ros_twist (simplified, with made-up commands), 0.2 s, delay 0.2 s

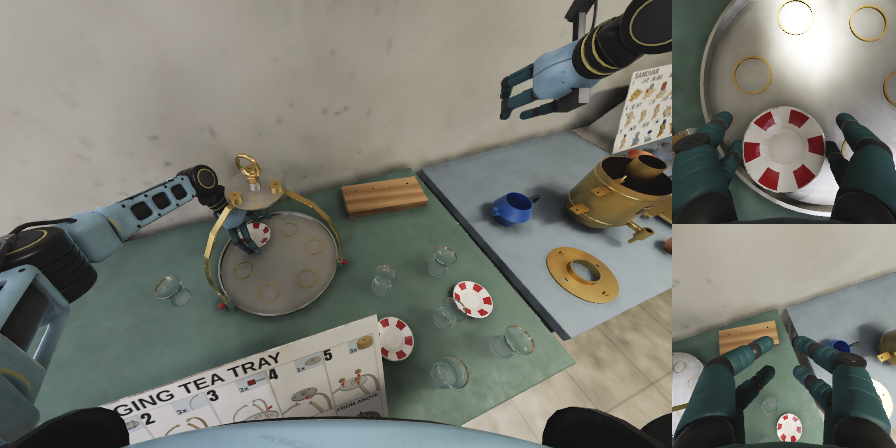R 579 -331 409, 64 0 -77, 0 -100 0, 20, tips 19 -18 131, 19 18 131, -19 18 131, -19 -18 131. L 556 228 38, -2 -42 -91, -100 6 0, 108, tips 18 62 131, 19 -62 131, -19 -53 133, -19 54 133. Base. Head 0 52. Camera 129 0 634, 61 0 -79, 0 -100 0

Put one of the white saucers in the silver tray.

right_twist: {linear: {x: 0.000, y: 0.000, z: 0.000}, angular: {x: 0.00, y: 0.00, z: 0.00}}
right_gripper: {position: 0.021}
right_thumb: {thumb_x: 0.000, thumb_y: 0.000, thumb_z: 0.000}
right_index: {index_x: 0.000, index_y: 0.000, index_z: 0.000}
right_middle: {middle_x: 0.000, middle_y: 0.000, middle_z: 0.000}
right_ring: {ring_x: 0.000, ring_y: 0.000, ring_z: 0.000}
left_twist: {linear: {x: 0.000, y: 0.000, z: -0.005}, angular: {x: 0.00, y: 0.00, z: 0.00}}
left_gripper: {position: 0.108}
left_thumb: {thumb_x: 0.000, thumb_y: 0.000, thumb_z: 0.000}
left_index: {index_x: 0.000, index_y: 0.000, index_z: 0.000}
left_middle: {middle_x: 0.000, middle_y: 0.000, middle_z: 0.000}
left_ring: {ring_x: 0.000, ring_y: 0.000, ring_z: 0.000}
cmd_vel: {linear: {x: 0.000, y: 0.000}, angular: {z: 0.00}}
head: {pan: 0.00, tilt: 0.00}
